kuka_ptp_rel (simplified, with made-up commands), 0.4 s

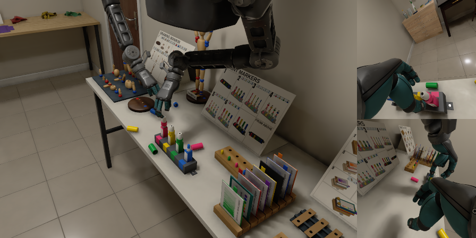R joints -47 77 -44 120 91 -10 -78, -41 -241 954, -30 8 -95, 24 97 1, 40, tips 15 19 124, 24 74 125, 6 75 125, -10 40 66. L joints -44 0 -65 97 -77 -78 94, 46 -78 969, 0 0 -100, -94 -33 0, 46, tips 14 -16 124, 24 -77 126, 7 -77 125, -10 -40 66. Torso joints 632. Base. Camera 683 706 1585, -57 -62 -54, -74 67 1

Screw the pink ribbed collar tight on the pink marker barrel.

R: PTP_REL {A1 0.91, A2 3.72, A3 -9.89, A4 0.33, A5 -9.43, A6 15.88, A7 2.79}
R: GRIP(40.6)
L: PTP_REL {A1 0.61, A2 -0.78, A3 0.42, A4 -1.96, A5 0.04, A6 0.18, A7 1.39}
L: GRIP(46.2)
